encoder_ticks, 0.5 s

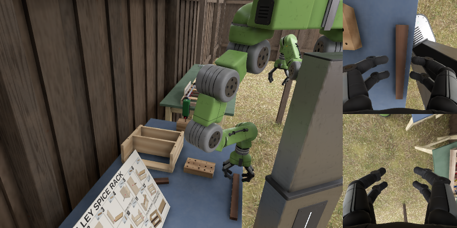R joints 27 28 51 37 120 148 56, 577 -447 344, 6 -1 -100, 80 59 4, 60, tips 19 -38 146, 18 38 147, -18 38 146, -18 -38 147. L joints -66 -66 39 105 28 -93 149, 120 114 55, 0 1 -100, -57 -82 0, 44, tips 18 30 131, 18 -30 131, -18 -30 131, -18 29 131. Torso joints 834. Base. Camera -579 695 790, 85 -30 -43, -32 -95 3
2355,2362,2631,2472,3417,3736,2689,60,19,-38,146,18,38,147,-18,38,146,-18,-38,147,1302,1294,2495,3241,2364,986,3739,44,18,30,131,18,-30,131,-18,-30,131,-18,29,131,834,0,0,2048

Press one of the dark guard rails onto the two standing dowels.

2355,2363,2630,2472,3417,3736,2690,60,19,-38,146,18,38,147,-18,38,146,-18,-39,147,1286,1332,2470,3191,2346,1032,3735,44,18,30,131,18,-30,131,-18,-30,131,-18,30,131,833,0,0,2048
